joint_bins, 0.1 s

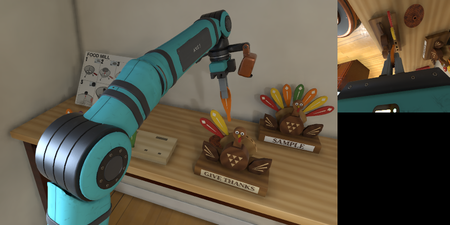R joints 3 9 70 -17 98 80, 737 -104 290, 2 -30 -95, 100 7 0, 7. Camera -8 -260 606, 79 39 -48, 46 -89 4

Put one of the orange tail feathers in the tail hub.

129 128 132 128 124 128 0
